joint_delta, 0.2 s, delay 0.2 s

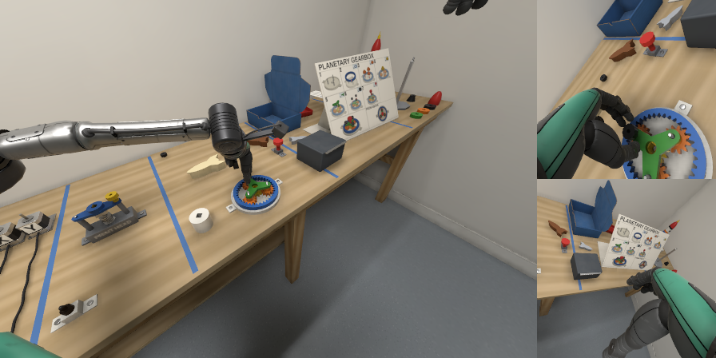R joints 137 41 -71 91 -90 101 -137, 520 -141 388, 0 1 -100, 99 16 1, 96, tips 15 -12 123, 21 106 124, 4 106 125, -13 107 122, -28 104 102. L joints 122 54 -108 115 60 -78 88, 570 204 57, 0 0 -100, -92 -38 0, 31, tips 15 -24 124, 24 -70 125, 6 -70 125, -10 -40 66, -21 -40 59. Torso joints 141. Base. Camera 205 24 384, 72 23 -66, 25 -97 -7

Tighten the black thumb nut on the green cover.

L488313496321639235931501t501500500i500499500m500501500l500501501 B500500500
